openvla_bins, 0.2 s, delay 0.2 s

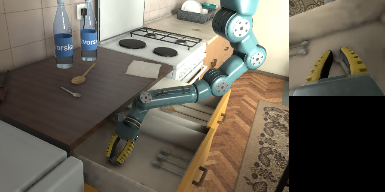R -109 228 921, -42 83 -37, -88 -28 38, 23. Base. Camera 1359, 9 -88 -47

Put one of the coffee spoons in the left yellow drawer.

128 129 128 128 128 128 136 128 128 128
